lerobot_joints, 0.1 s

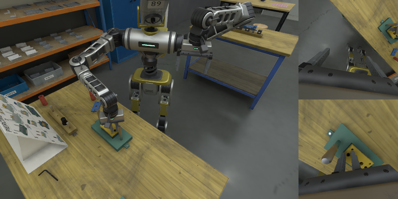R joints 79 24 -91 78 -99 83 -149, 506 -101 74, 1 0 -100, 40 -92 0, 17. L joints -22 133 49 107 133 -94 45, 354 238 390, 0 0 -100, 0 -100 0, 110. Torso joints 479. Base. Camera 1007 169 776, -73 -13 -67, -19 98 1
{"right_j1.pos": 79.4, "right_j2.pos": 23.9, "right_j3.pos": -90.9, "right_j4.pos": 78.4, "right_j5.pos": -98.7, "right_j6.pos": 82.8, "right_j7.pos": -148.6, "right_grip.pos": 16, "left_j1.pos": -21.6, "left_j2.pos": 132.9, "left_j3.pos": 48.6, "left_j4.pos": 107.4, "left_j5.pos": 133.2, "left_j6.pos": -93.7, "left_j7.pos": 45.1, "left_grip.pos": 100, "t1.pos": 478.6, "forward.pos": 0.0, "left.pos": 0.0, "turn_left.pos": 0.0}

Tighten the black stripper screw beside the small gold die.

{"right_j1.pos": 79.4, "right_j2.pos": 23.9, "right_j3.pos": -90.9, "right_j4.pos": 78.3, "right_j5.pos": -98.6, "right_j6.pos": 82.8, "right_j7.pos": -149.2, "right_grip.pos": 16, "left_j1.pos": -21.6, "left_j2.pos": 132.9, "left_j3.pos": 48.6, "left_j4.pos": 107.4, "left_j5.pos": 133.2, "left_j6.pos": -93.7, "left_j7.pos": 45.1, "left_grip.pos": 100, "t1.pos": 478.5, "forward.pos": 0.0, "left.pos": 0.0, "turn_left.pos": 0.0}
